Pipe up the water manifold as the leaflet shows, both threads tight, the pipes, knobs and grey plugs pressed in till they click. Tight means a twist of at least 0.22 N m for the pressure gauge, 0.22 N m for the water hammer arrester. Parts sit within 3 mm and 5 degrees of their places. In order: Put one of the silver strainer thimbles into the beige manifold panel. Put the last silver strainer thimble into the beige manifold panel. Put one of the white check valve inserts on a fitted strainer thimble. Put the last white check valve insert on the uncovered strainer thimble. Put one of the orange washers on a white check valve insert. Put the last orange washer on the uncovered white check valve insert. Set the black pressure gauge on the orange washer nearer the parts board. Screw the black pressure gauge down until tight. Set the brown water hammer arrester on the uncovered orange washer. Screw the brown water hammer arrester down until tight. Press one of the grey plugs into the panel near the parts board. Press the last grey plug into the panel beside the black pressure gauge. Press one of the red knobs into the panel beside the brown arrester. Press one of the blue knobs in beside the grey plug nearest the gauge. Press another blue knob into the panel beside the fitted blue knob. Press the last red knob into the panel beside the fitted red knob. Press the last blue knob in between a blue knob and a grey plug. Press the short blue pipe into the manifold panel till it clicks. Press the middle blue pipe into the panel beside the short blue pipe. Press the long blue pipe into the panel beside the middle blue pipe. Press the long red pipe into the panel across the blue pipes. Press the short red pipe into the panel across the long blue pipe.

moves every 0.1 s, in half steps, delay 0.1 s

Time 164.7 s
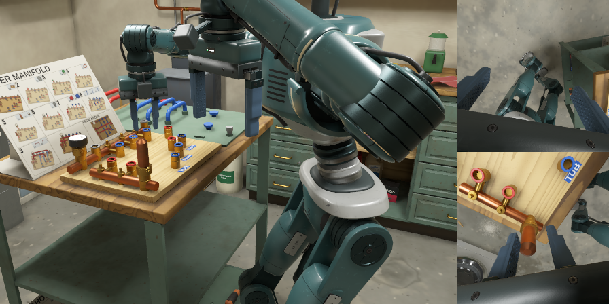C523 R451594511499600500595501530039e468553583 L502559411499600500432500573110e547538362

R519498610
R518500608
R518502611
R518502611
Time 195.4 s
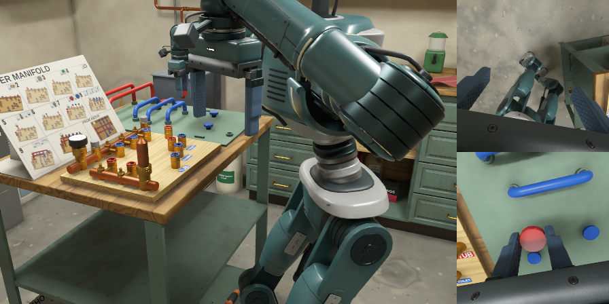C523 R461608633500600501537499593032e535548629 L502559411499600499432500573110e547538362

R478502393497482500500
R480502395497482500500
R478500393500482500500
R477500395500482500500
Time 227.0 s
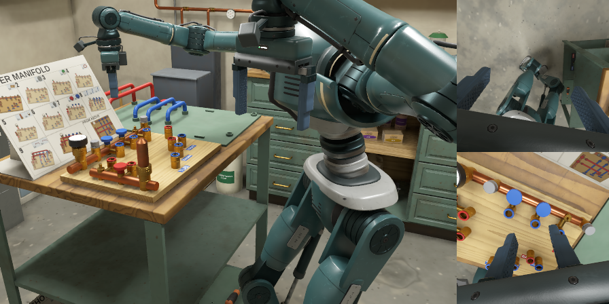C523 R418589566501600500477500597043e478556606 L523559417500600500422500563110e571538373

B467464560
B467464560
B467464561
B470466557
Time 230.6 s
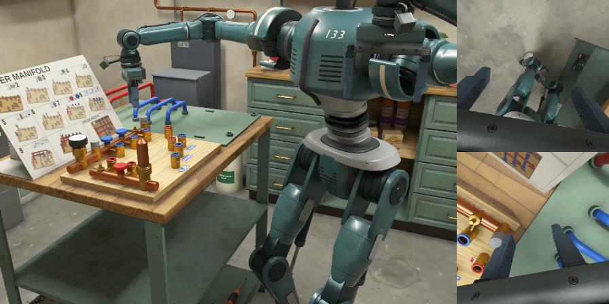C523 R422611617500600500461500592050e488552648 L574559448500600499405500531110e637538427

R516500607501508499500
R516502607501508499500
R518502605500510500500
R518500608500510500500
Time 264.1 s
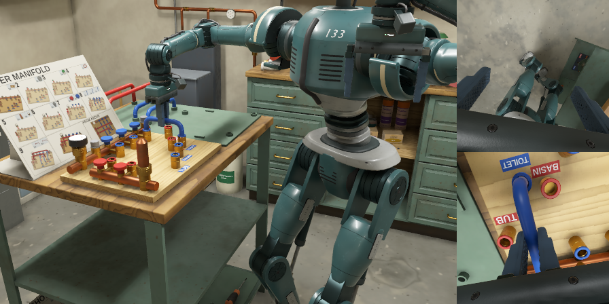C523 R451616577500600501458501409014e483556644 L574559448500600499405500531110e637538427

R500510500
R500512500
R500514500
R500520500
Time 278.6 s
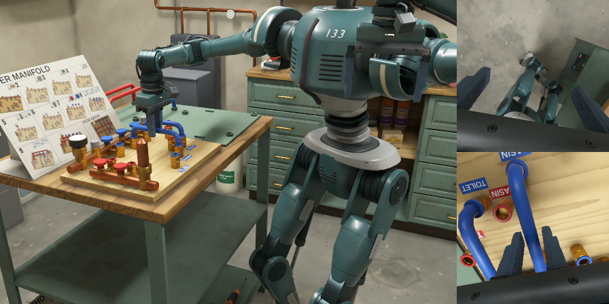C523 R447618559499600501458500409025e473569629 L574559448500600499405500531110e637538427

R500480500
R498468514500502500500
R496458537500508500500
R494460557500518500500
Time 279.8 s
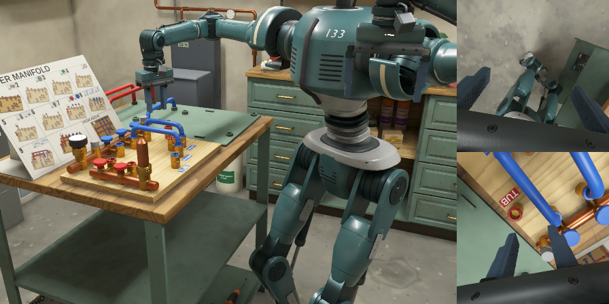C523 R444608590499600501420500440040e489549649 L574559448500600499405500531110e637538427

R492500574500538500500
R493500573500536500500
R492500571500536500500
R492500571500536500500
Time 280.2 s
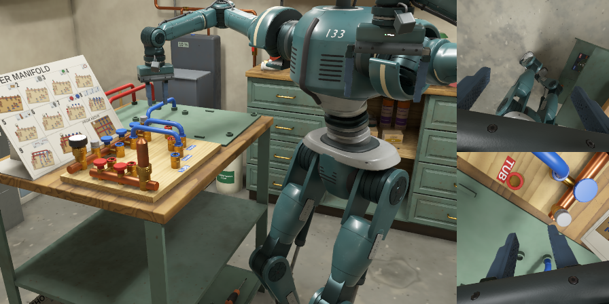C523 R443607606500600500407500464040e498539654 L574559448500600499405500531110e637538427

R492500571500536500500e526484510
R492502574501536499500
R492502574500538500500
R492504574500538500500
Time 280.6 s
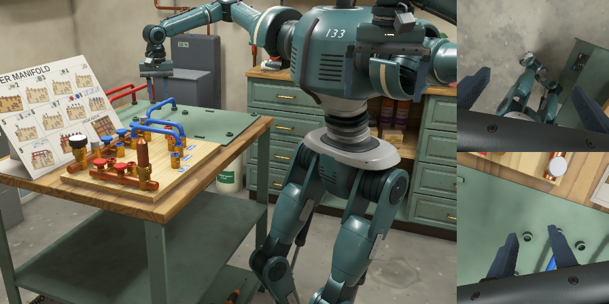C523 R441608622500600500400500491040e504534657 L574559448500600499405500531110e637538427

R492504571500536500500
R492508571500536500500
R493512573501536501500
R493520573501534499500
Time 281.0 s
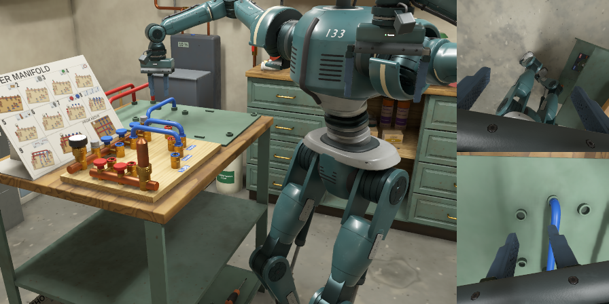C523 R440609638500600499402500519040e508532658 L574559448500600499405500531110e638538427

R492526571500528500500
R491526560500518500500
R495518541500510500500
R497512524
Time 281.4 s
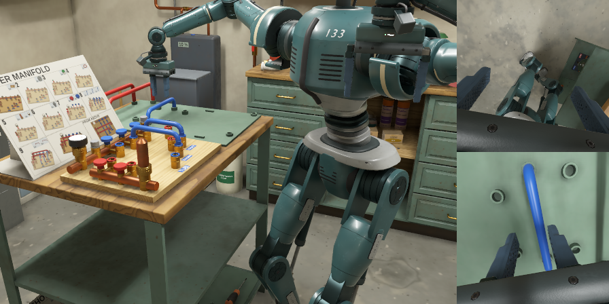C523 R438614653500600499408500539040e508532658 L574559448500600499405500531110e638538427

hold
hold
hold
hold
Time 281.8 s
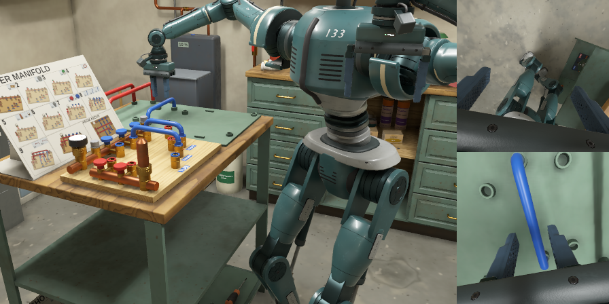C523 R438615656500600500409500541040e507533658 L574559448500600499405500531110e638538427

R500504500
R500512500
R500524500501500501500
R500534500
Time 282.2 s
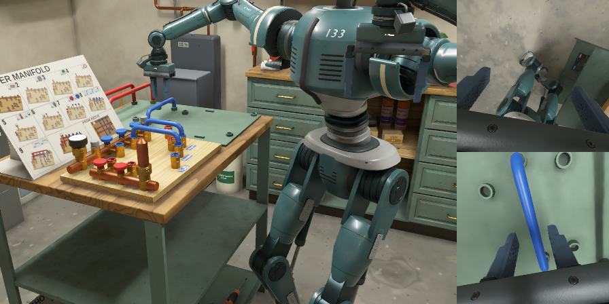C523 R438617656500600500409500541040e507533658 L574559448500600499405500531110e637538427

R501538499
R500536500501498499500
R500528500
R500516500501500501500
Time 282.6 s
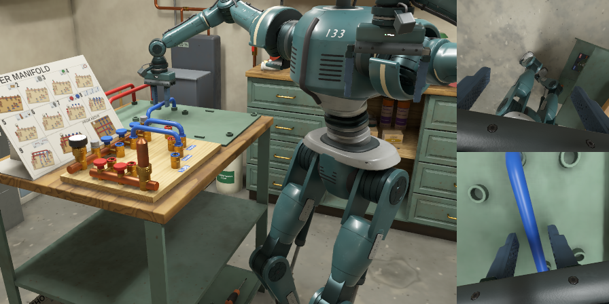C523 R438625656500600501408500540040e505536657 L574559448500600499405500531110e637538427

R499506501
hold
R500500500
R500500500500500500467
R500500500
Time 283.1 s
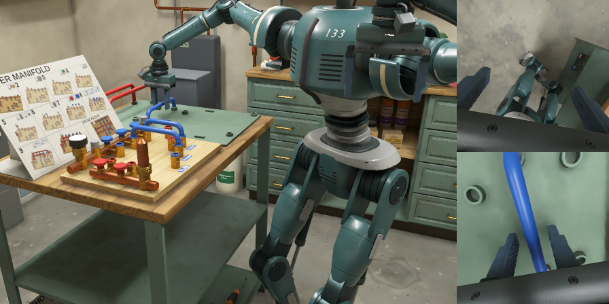C523 R438626656499600501408499540040e504536657 L574559448500600499405500531110e637538427

hold
hold
hold
hold
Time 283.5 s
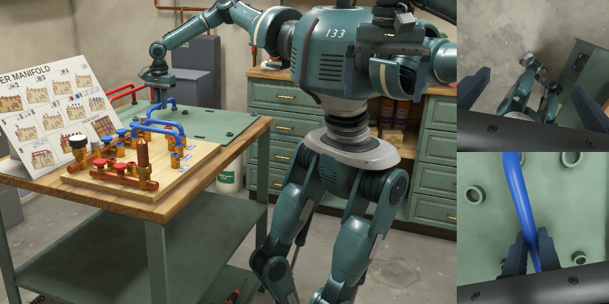C523 R438626656499600501408499540015e504536657 L574559448500600499405500531110e637538427

hold
hold
R500486500
R500470497
R501444490500496500500
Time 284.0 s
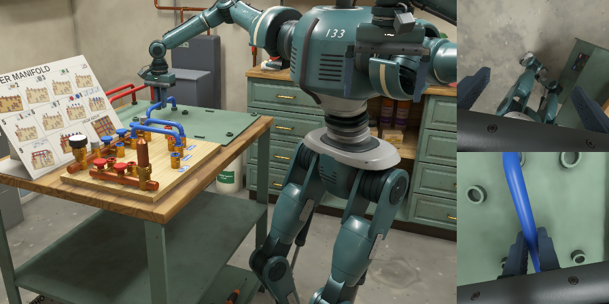C523 R438624656499600501408499540014e504536657 L574559448500600499405500531110e637538427

R502422477500490500500
R502412462500480500500
R503418446499470499500
R504430430499464499500
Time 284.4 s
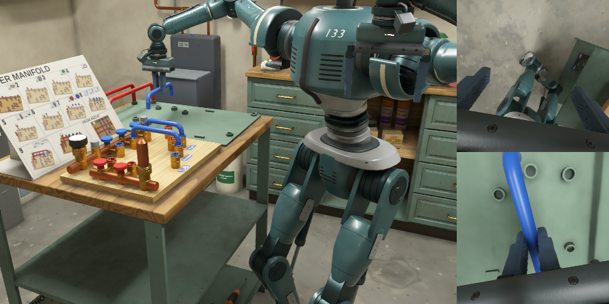C523 R438607650499600501405499530014e509531658 L574559448500600499405500531110e637538427

R505446420500462500500
R506462411500460500500
R506478405499462499500
R505490402499462499500
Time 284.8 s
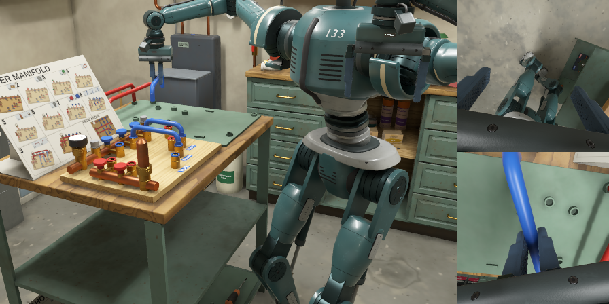C523 R439597632499600501400499501014e509530658 L574559448500600499405500531110e637538427

R504496404499462499500
R505498402500462500500
R505500402500462500500
R505500402497464500500
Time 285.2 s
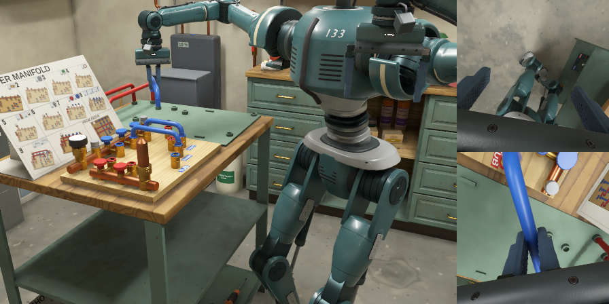C523 R440596610499600501404500472014e501536655 L574559448500600499405500531110e637538427

R505500402497462500500
R505500402500462500500
R505500402500464500500
R505500402500462500500
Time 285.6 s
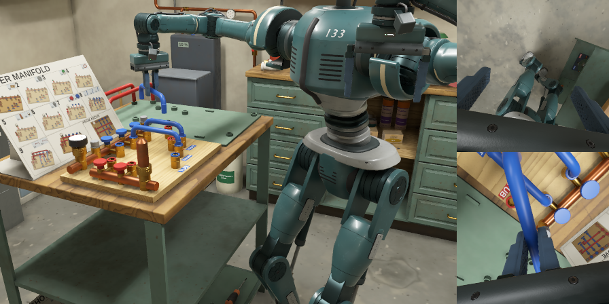C523 R441596589499600500416500446014e488549649 L574559448500600499405500531110e637538427

R505500402500462500500
R505506402499462499500
R505512402499462499500e454534426
R506520405499464501500e461518430
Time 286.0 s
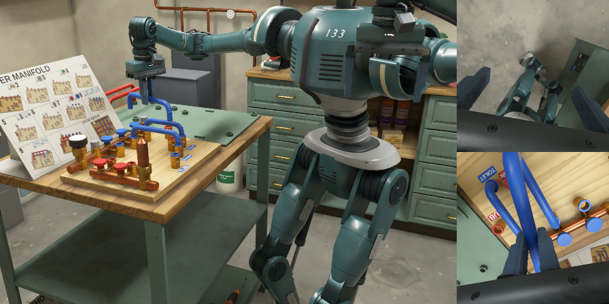C523 R442597567500600500435500424014e475565633 L574559448500600499405500531110e637538427

R504530406499464501500e466508431
R505544415500470500500e475512439
R504550428500478500500
R503542449
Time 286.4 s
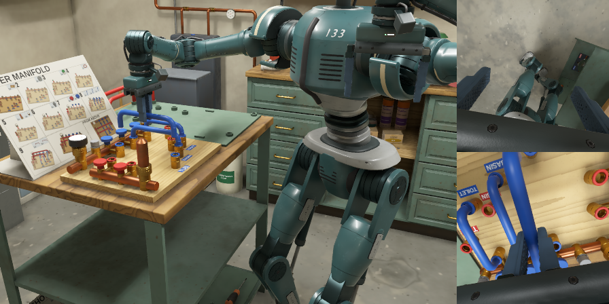C523 R443604548500600501455501411014e467568617 L574559448500600499405500531110e637538427

R503528470
R501514487
hold
R500500500500498500500
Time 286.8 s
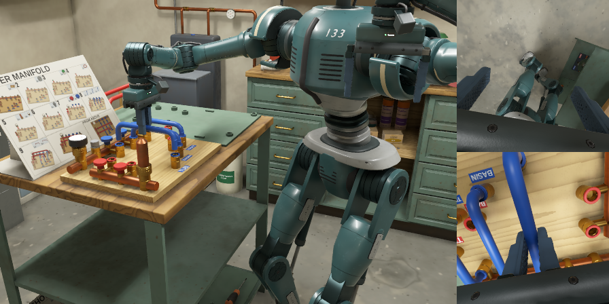C523 R443610542500600500457500410014e466571611 L574559448500600499405500531110e638538427

hold
hold
hold
R501504501
R501508501
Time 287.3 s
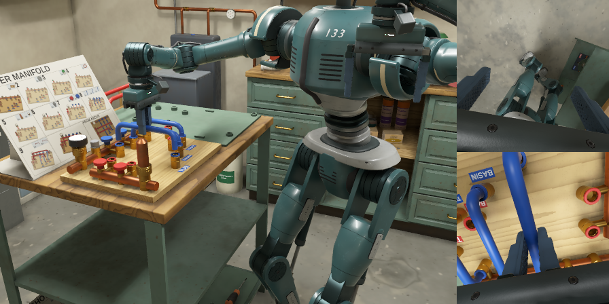C523 R443610542500600500458500409014e466571611 L574559448500600499405500531110e638538427

R500510500501500501500
R500512500
R501512499
R500512500
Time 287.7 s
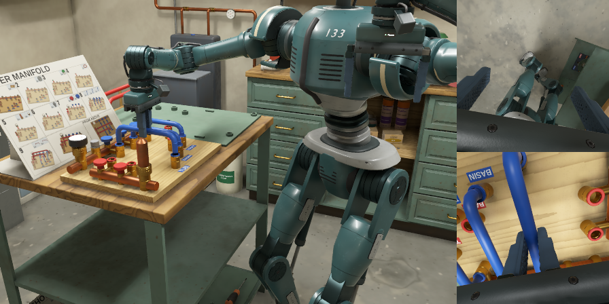C523 R443612542499600501458501409014e466572611 L574559448500600499405500531110e638538427

R500510500
R500512500
R500512500
R500512500
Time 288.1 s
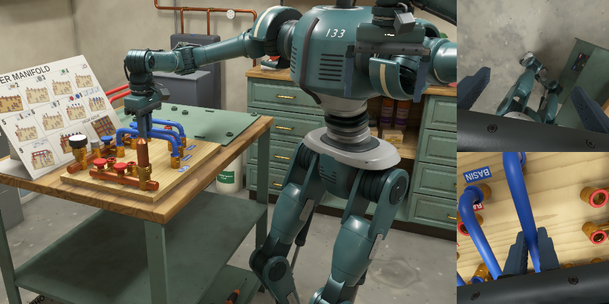C523 R443615542499600501458501409014e467573611 L574559448500600499405500531110e638538427

R500512500
R500510500
R500510500
R500510500
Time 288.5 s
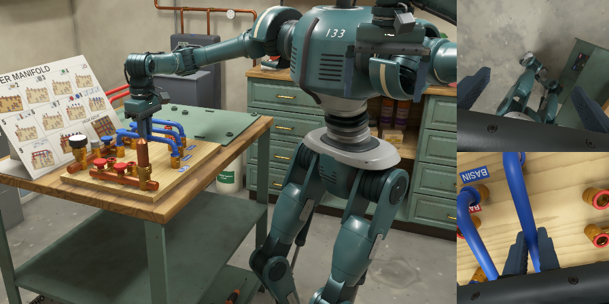C523 R443617542499600501458501409014e467574611 L574559448500600499405500531110e638538427

R500512500
R500516500
R500522500
R500526500501500499500
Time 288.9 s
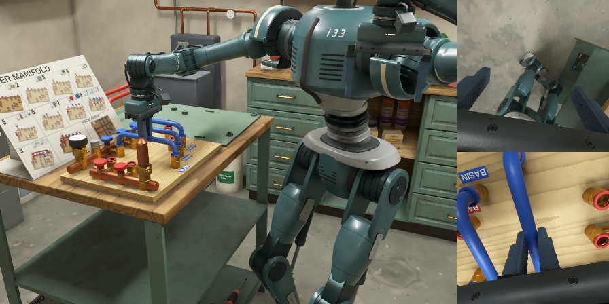C523 R443618542499600501458500409014e467574612 L574559448500600499405500531110e638538427

R501530501
R497502500500500500500
R500502500501500499500
hold
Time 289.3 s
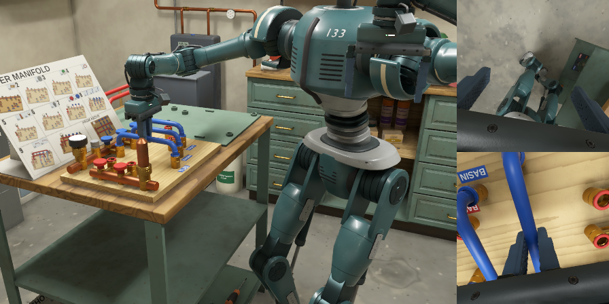C523 R443618542499600501458500409014e467574612 L574559448500600499405500531110e638538427

hold
hold
hold
R501500501
R501498501
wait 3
R501498501501500499511
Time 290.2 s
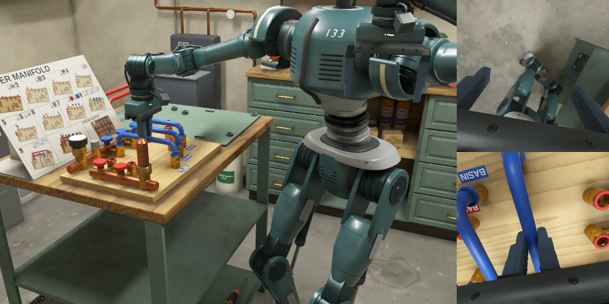C523 R443618542499600501458500409014e467574612 L574559448500600499405500531110e638538427

hold
hold
hold
R499492499
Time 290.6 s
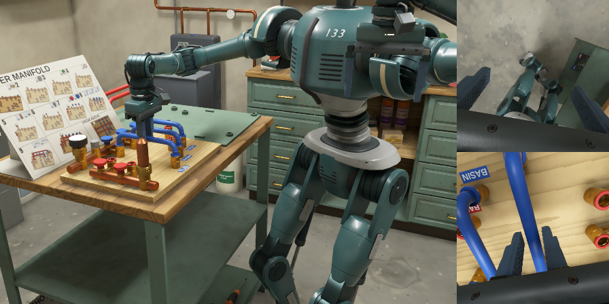C523 R443618542499600501458501409025e467574612 L574559448500600499405500531110e638538427

R501482499
R500464506500502500500
R495444517500504500500
R488436540500510500500
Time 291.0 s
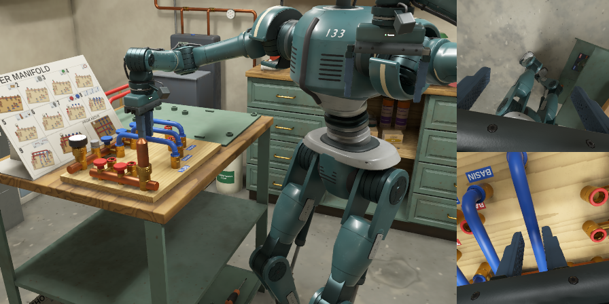C523 R443612543499600501457501410025e467572611 L574559448500600499405500531110e638538427

R482442567499520501500
R477458585499530501515
R475474593497534500500
R473486592497536500500
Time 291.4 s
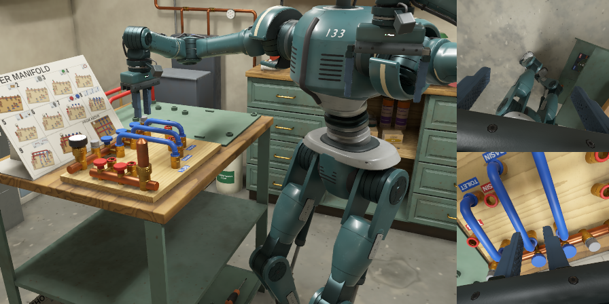C523 R439601558498600500442499418032e469566621 L574559448500600499405500531110e638538427

R473494592499536501500
R473498592499536501500
R473498592497536503500
R473500592497536503500
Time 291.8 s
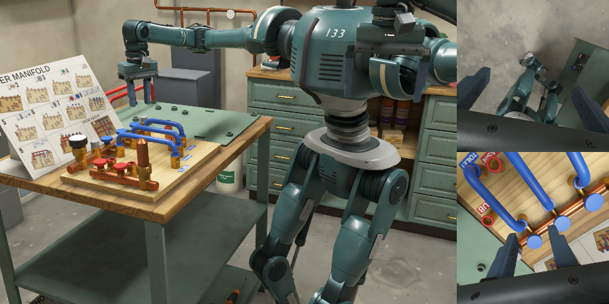C523 R433599578497600499422497437040e477560637 L574559448500600499405500531110e638538427

R473500595499536501500
R475500593499534501500
R473500592500534503500
R473500592500536503500
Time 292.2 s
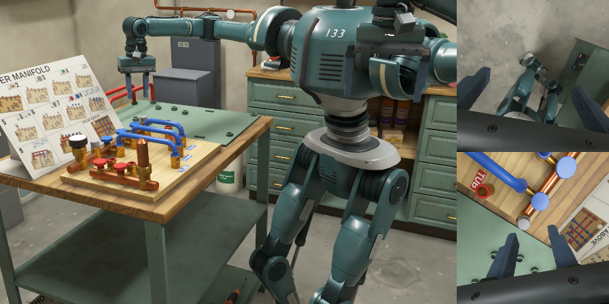C523 R428599599495600498409494460040e486551647 L574559448500600499405500531110e638538427

R475502593499536504500
R473500595499536504500
R473500595500534503500
R473502592500534503500
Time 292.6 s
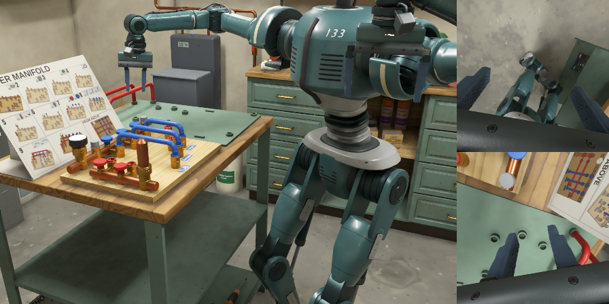C523 R422599620492600499401492486040e493544652 L574559448500600499405500531110e638538427

R473500592500536503500
R473500592500536503500e503502503
R473504595502536504500e501506501
R473508595502536504500
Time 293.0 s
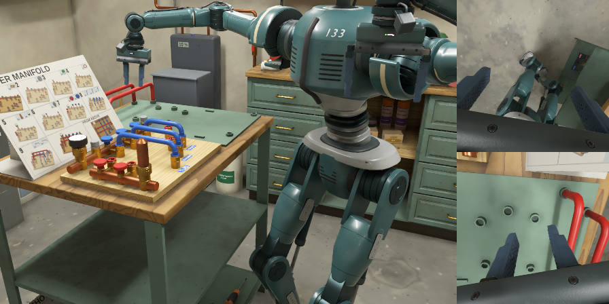C523 R417599640490599501401490513040e495542653 L574559448500600499405500531110e638538427

R473512598500536503500
R474516590500530503500
R476524583503520503500
R479524565503512503500
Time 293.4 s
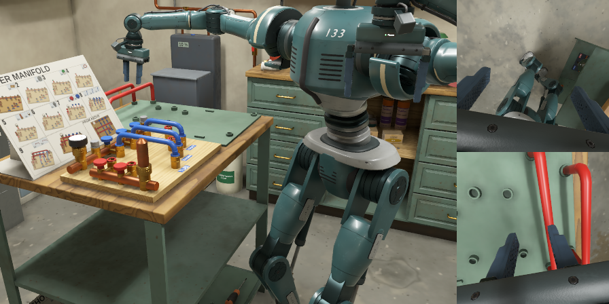C523 R411602661488599504408488537040e493545652 L574559448500600499405500531110e638538427

R486518542
R493510523
hold
hold
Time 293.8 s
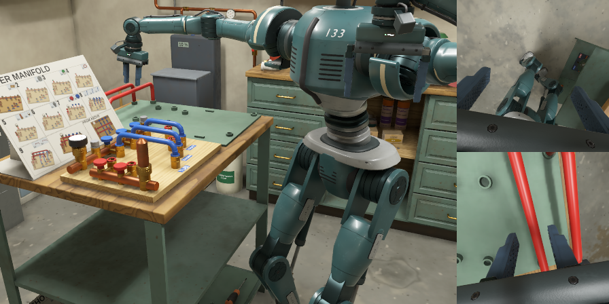C523 R409605669488599505409487540040e489549649 L574559448500600499405500531110e638538427

hold
hold
R500506500
R499512499
R497524500
